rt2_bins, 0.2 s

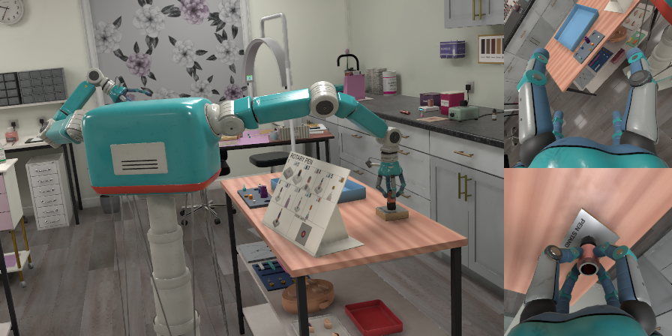R 200 -798 82, 1 -2 -100, 22 -98 2, 24, tips 0 -18 122, 19 0 121, 0 19 122, -18 0 122. L 388 224 433, 9 -76 -64, -96 -23 14, 126, tips 0 73 123, 73 0 123, 0 -73 123, -73 0 123. Base. Camera -1762 -783 658, 95 24 -22, 22 -97 -9

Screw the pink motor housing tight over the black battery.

0 128 128 128 128 128 128 237 128 132 124 123 128 122 128 124 121 133 128 122 128 128 128 128 128 128 0 128 128 128 128 128 128 128 128 128 128 128 128 128 128 128
